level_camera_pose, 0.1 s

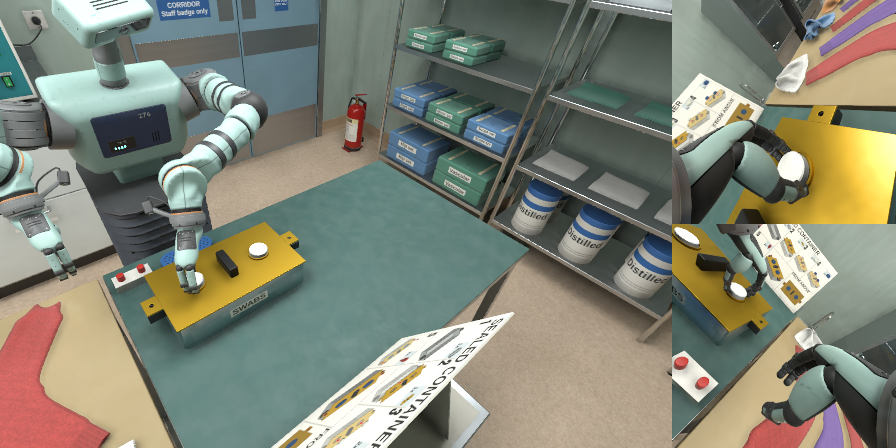R -491 539 473, -2 100 3, 65 3 -76, 34, tips 13 16 104, 18 63 105, 3 63 105. L -262 583 484, 0 100 0, -25 0 97, 37, tips 13 -12 105, 17 -62 106, 3 -62 105. Base. Camera 1517, 4 65 76, 100 -6 0
R377635368498600503565503424034t500500500i500500500m500500500 L434646371500600500475500597037t500500500i500500500m500500500 B500500500

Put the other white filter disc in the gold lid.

L434646371500600500475500597041t500502500i500497500m500497500
